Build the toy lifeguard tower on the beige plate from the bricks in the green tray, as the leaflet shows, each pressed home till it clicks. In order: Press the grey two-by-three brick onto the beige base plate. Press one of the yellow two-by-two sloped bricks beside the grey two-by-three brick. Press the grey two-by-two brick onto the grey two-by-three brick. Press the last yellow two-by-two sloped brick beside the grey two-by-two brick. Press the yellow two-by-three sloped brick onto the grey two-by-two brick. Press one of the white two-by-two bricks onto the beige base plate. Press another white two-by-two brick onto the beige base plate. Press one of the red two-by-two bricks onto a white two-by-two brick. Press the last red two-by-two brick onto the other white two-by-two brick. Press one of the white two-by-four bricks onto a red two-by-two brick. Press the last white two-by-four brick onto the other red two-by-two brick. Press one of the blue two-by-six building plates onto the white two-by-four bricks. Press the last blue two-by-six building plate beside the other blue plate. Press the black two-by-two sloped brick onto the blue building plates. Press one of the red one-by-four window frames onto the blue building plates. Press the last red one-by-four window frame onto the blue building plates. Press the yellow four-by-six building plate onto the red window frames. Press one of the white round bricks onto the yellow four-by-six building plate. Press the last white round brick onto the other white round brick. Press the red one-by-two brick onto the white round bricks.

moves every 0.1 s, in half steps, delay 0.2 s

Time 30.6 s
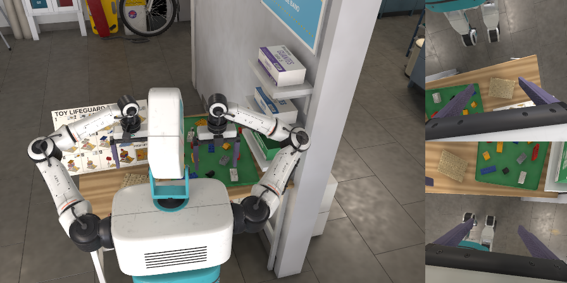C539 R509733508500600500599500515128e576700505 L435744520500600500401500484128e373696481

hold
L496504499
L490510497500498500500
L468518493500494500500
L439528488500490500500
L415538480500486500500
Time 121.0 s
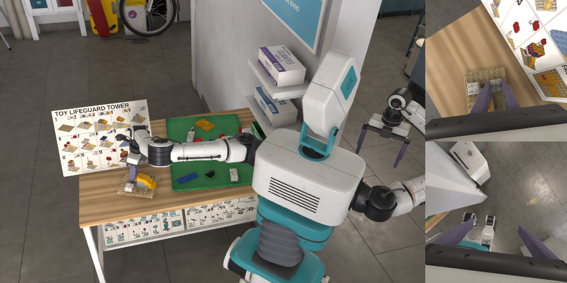C539 R661733521500600500584500446128e709700475 L418802561480598503514500599039e462708497

hold
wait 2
L500492500
L500480500
L499460502
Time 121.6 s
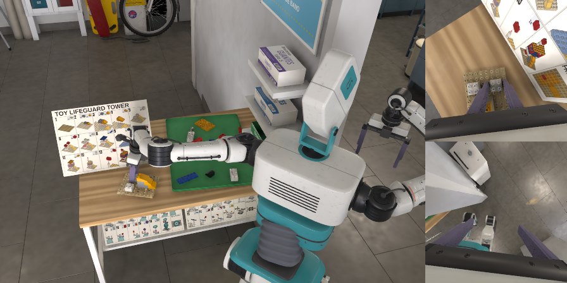C539 R661733521500600500584500446128e709700475 L418802561480598503514500599039e462708497

L498442509500496497500
L503432530499488492500
L514430552498482489503
L538430570499474484500e490486557
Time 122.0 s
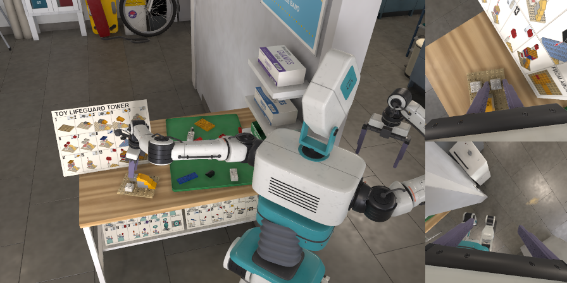C539 R661733521500600500584500446128e709700475 L418792563481598502511500599039e463703499

L559428578501468481500e492488561
L578430577501468481500e497484555
L589438571501470481500e500484547
L594466564502474484500e499492539
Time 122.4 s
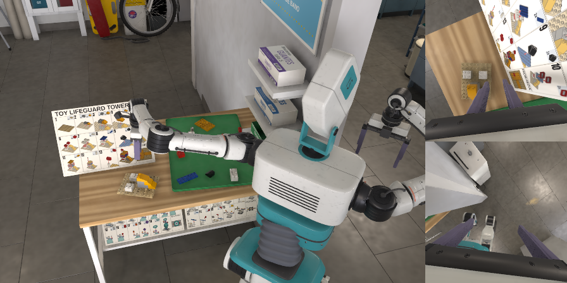C539 R661733521500600500584500446128e709700475 L428776579493600500491500600042e461699511

L598498560503476485500e498500533
L599528558504478488500e497510528
L599548555504482488500e496518529
L590558546504486491500e496518532
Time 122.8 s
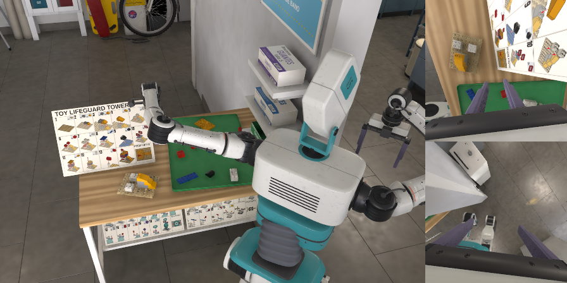C539 R661733521500600500584500446128e709700475 L449771593505600501471500596042e461699519

L577560537503488492500e497516530
L552560524e498514526
L528558513501498498500e499512519
L511552506e499512512
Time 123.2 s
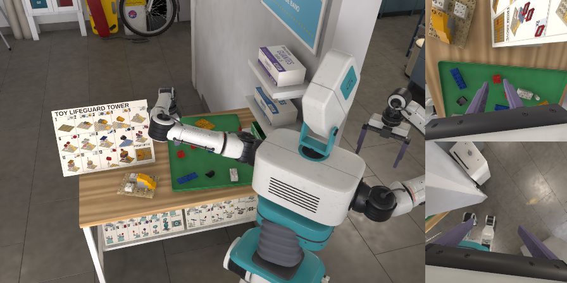C539 R661733521500600500584500446128e709700475 L467783602510599504461500592042e460702526

L502544501
L499530502
L499516502
hold
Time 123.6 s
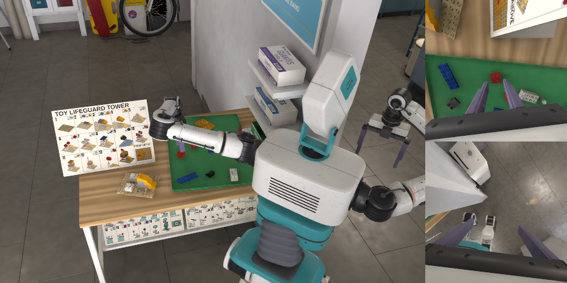C539 R661733521500600500584500446128e709700475 L469794603511599504461500592042e460704529

hold
hold
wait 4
L501518498
L501536498
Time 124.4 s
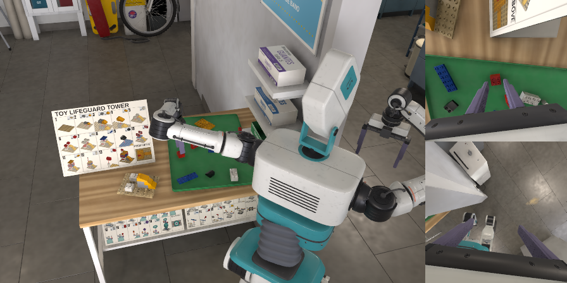C539 R661733521500600500584500446128e709700475 L469796603511599505461500592042e460704529

L500536500
L500526500
L498514499
hold
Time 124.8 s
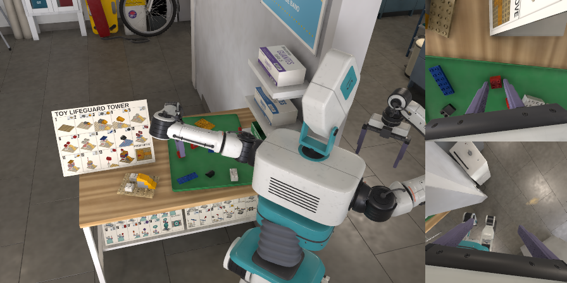C539 R661733521500600500584500446128e709700475 L469802603511599504461500592042e460705531

L500500500
L502498501500498500460
L500498500500498500460
L500500500500500500460
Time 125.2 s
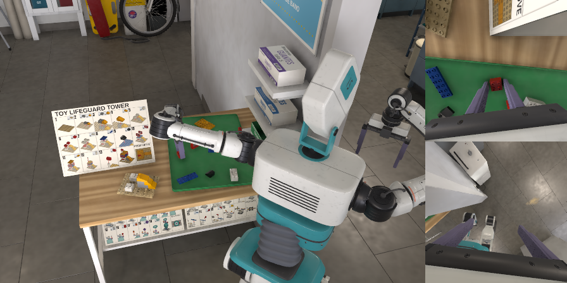C539 R661733521500600500584500446128e709700475 L469803603511599505461500592042e460706531

hold
L500500500500500500468
hold
hold
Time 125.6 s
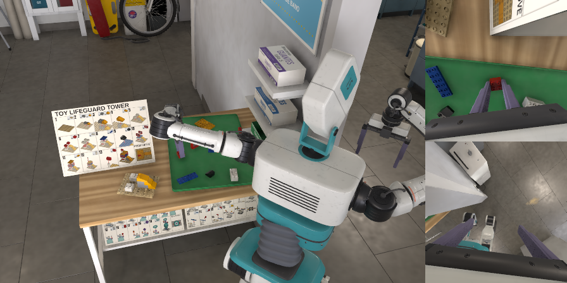C539 R661733521500600500584500446128e709700475 L469803603511599505460500592030e460705531

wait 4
L498492499
L495480494500502500500
L481458479500506500500
L464438461500512500500e498486446
L446430438498518499500e499486430
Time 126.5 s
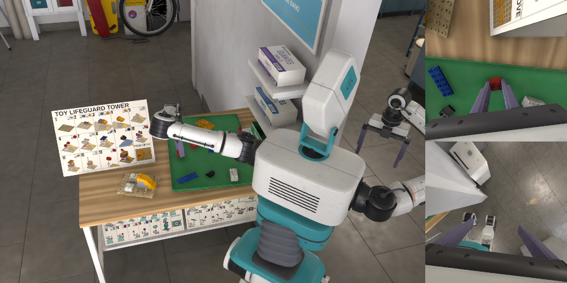C539 R661733521500600500584500446128e709700475 L468800602511599504461500592030e460704528

L430434423498520499500e503484425
L423454416500522500500e506488428
L421474415500524500500e507496436
L420490414498524499500e508504446
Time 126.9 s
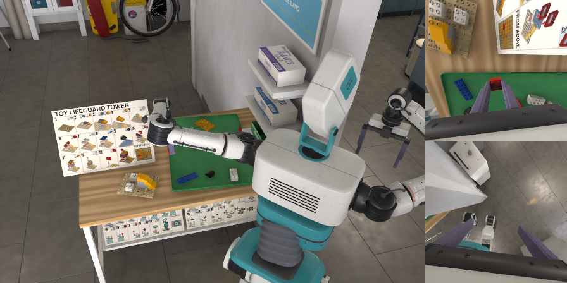C539 R661733521500600500584500446128e709700475 L455785588511599503474500597030e461701511

L421498412498524499500e507508453
L421500415499524502500e506512458
L421500415499524502500
L421504415499524502500
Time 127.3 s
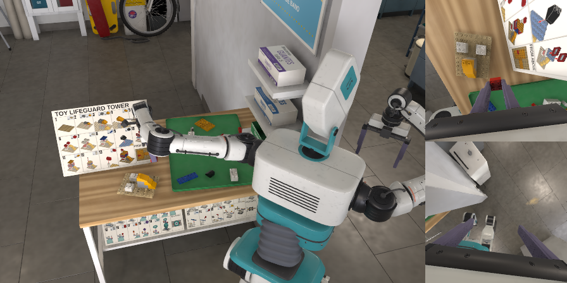C539 R661733521500600500584500446128e709700475 L438783568513599501492500600030e462703500

L426510418499524502500
L440522433499518502500
L456536452499514502500
L476544475
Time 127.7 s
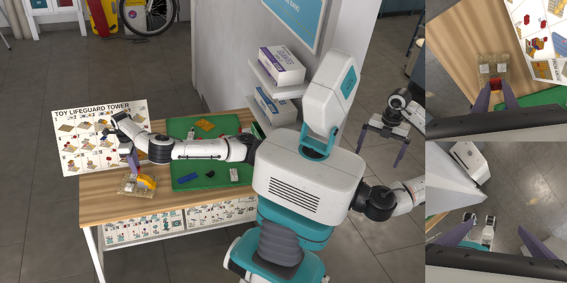C539 R661733521500600500584500446128e709700475 L421785550513599499510500600030e463706496

L490544493e498526499
L496532499
L500518500
L500506500
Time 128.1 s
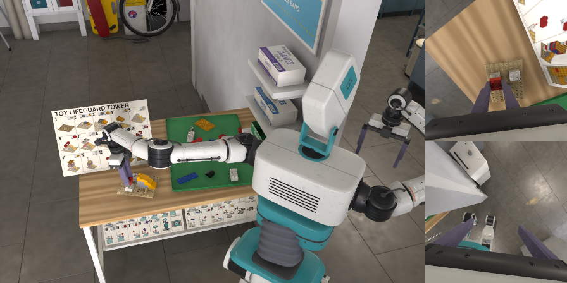C539 R661733521500600500584500446128e709700475 L417794545512599498514500599030e462711497

L500502500502500501500
L500500500
hold
hold
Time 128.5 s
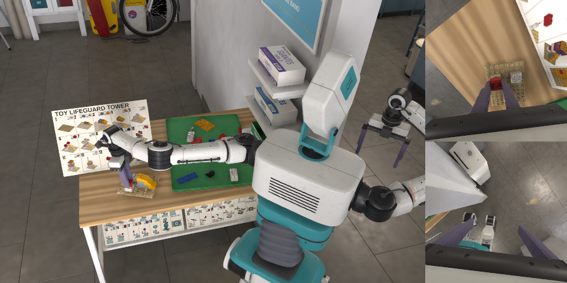C539 R661733521500600500584500446128e709700475 L416795545511599498514500599030e462711496

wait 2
L500502500
L500504500
L499506502
L500506500
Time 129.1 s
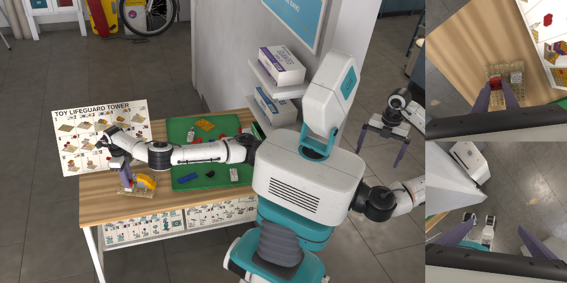C539 R661733521500600500584500446128e709700475 L417796545511599498514500599030e462711496

L502504501
L502502501
hold
L501502498
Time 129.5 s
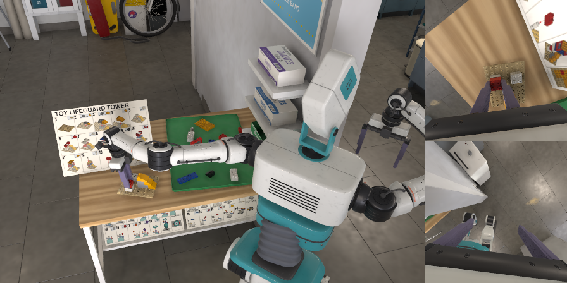C539 R661733521500600500584500446128e709700475 L417796546511599498514500599030e462712496

hold
L500502497
L498504499
L500506500
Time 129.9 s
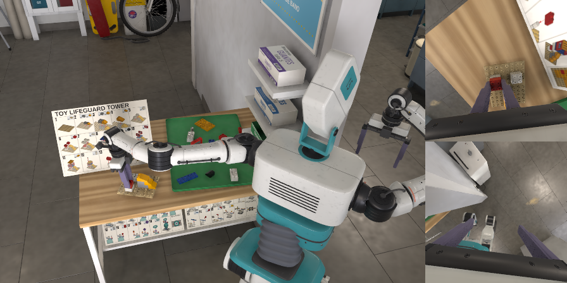C539 R661733521500600500584500446128e709700475 L417797545511599499514500599030e462712496

L500516500
L502526501
L502524501
hold
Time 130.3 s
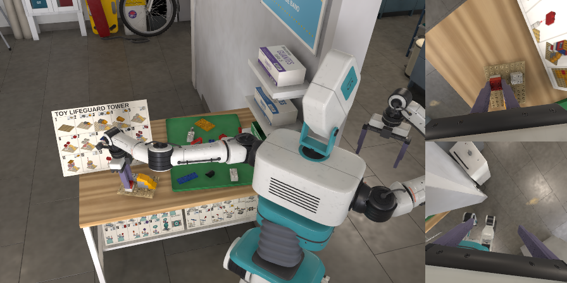C539 R661733521500600500584500446128e709700475 L417797545511599499514500599030e462712496

L500514500
L500504500
L500502500
L500500500
hold
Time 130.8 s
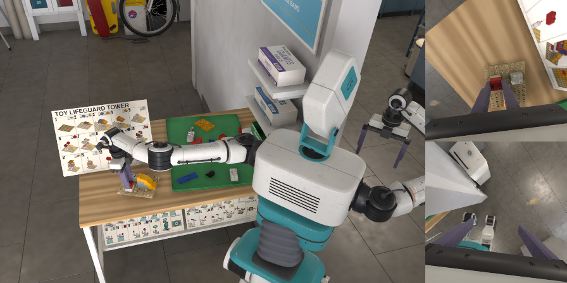C539 R661733521500600500584500446128e709700475 L417797545511599498514500599030e462712496

hold
L500500500500502500515
L500500500500502500510
hold
hold
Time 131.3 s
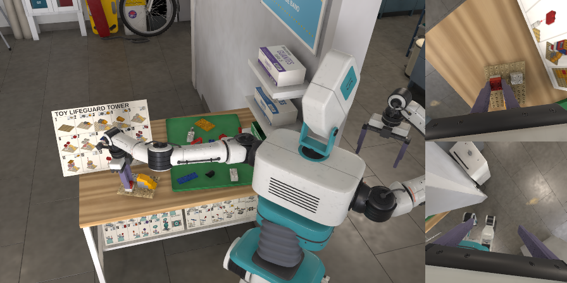C539 R661733521500600500584500446128e709700475 L417797545511599498515500599030e462712496

hold
hold
hold
hold
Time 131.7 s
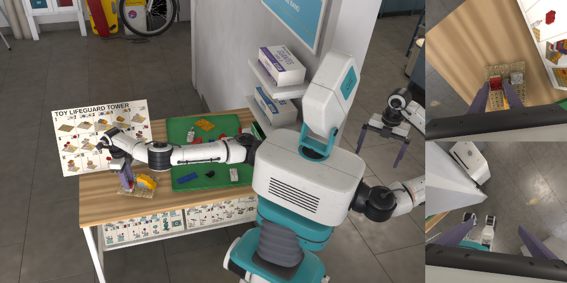C539 R661733521500600500584500446128e709700475 L417797545511599498515500599040e462712496

L500492500
L499480502
L502458504
L508442509e502478497
L523450527500504500500
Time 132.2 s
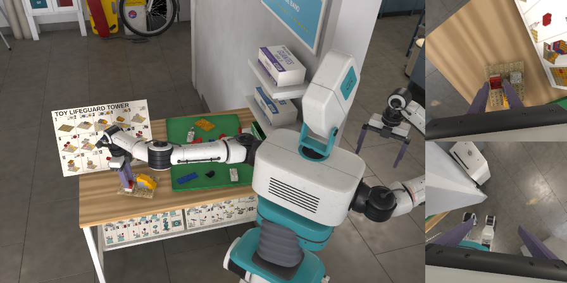C539 R661733521500600500584500446128e709700475 L417793546511599498515500599040e462709496

L539472551500508500503
L557488574499512502500
L570496587500516503500
L576500589500516503500e493494537
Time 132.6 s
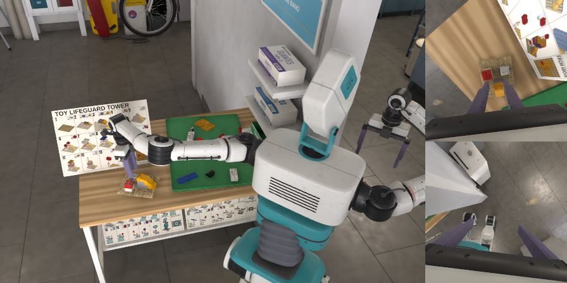C539 R661733521500600500584500446128e709700475 L425785556510599497521500598043e462704498

L578500590502516501500e491502543
L581500589502516501500e492500548
L582500588502516501500e492500554
L584502584502516501500e495500558
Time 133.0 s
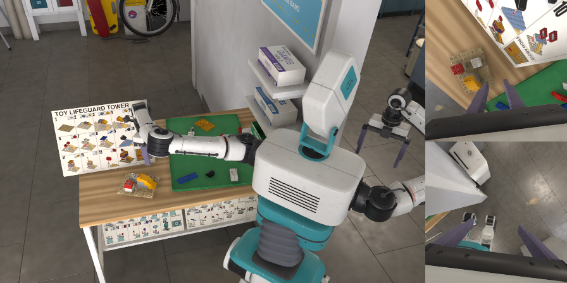C539 R661733521500600500584500446128e709700475 L442785576508600497533501594043e461703508

L586502583502516501500e497502562
L587500581503514502500e499508566
L590500581503514502500e501516570
L592500578502516501500
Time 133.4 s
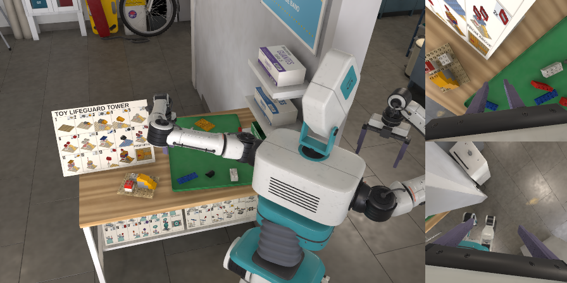C539 R661733521500600500584500446128e709700475 L461785594505600497544500590043e460704522

L593500576502516501500
L593500573503516502500
L595500570503516502500
L598506570502516501500
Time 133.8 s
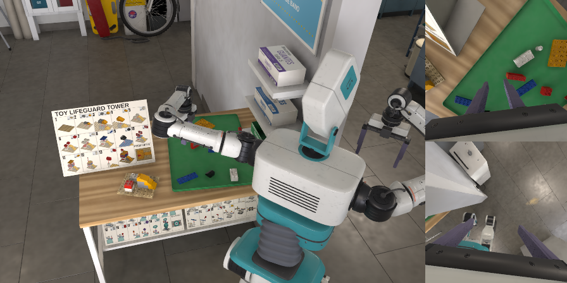C539 R661733521500600500584500446128e709700475 L482785611503600498554500584043e462708540

L598514570502516501500
L600528566503516502500
L598540562503514502500
L590542554503514502500
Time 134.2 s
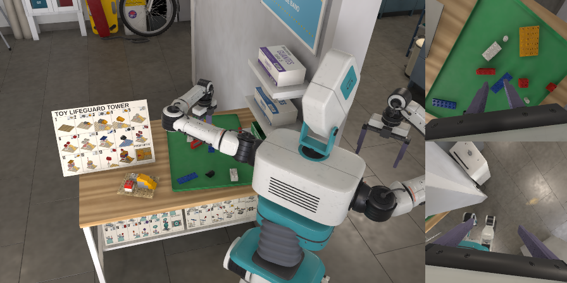C539 R661733521500600500584500446128e709700475 L504788626501600498564501577043e470717560

L574536545504512501500
L549522528503508500500
L524508515
L508500506
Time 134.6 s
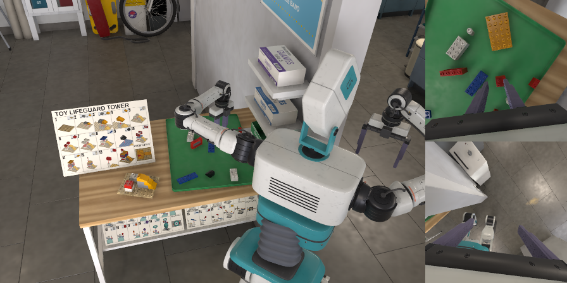C539 R661733521500600500584500446128e709700475 L520796636500600499571501571043e480725573

hold
L500500500
hold
hold
hold
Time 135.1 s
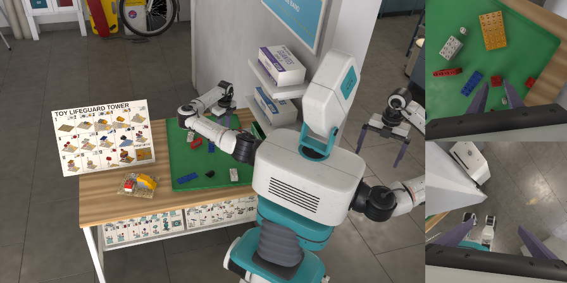C539 R661733521500600500584500446128e709700475 L521796637500600500571500571043e481725573

hold
L500518500
L500536500500502500500
L500536500
L500524500
L500512500
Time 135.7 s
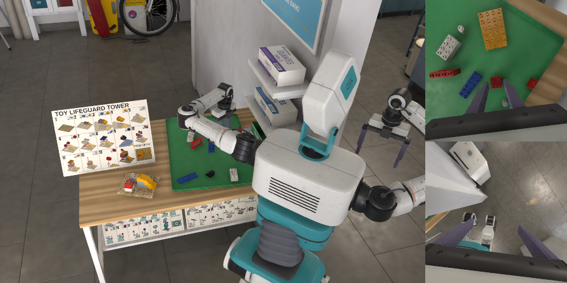C539 R661733521500600500584500446128e709700475 L521801636500600500571500570043e481726573

hold
hold
L500500500500500500460
L500500500500500500460
